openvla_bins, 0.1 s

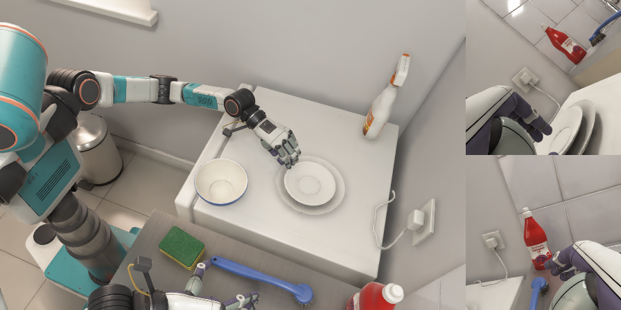R -7 245 651, 52 -22 82, 82 40 -41, 93, tips 15 -10 122, 21 103 119, 4 105 123, -13 105 119, -28 101 98. L 152 21 981, 48 76 44, -49 -19 85, 22, tips 15 -29 122, 21 -66 123, 4 -67 123, -13 -67 119, -28 -69 108. Camera 1715, 1 -58 -81

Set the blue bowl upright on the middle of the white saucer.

128 128 128 128 128 128 255 128 128 128 128 128 128 128 128 128 128 128 128 128 128 128 118 119 121 122 130 132 93 128 128 128 128 128 128 128 128 128 128 128 128 128 128 128
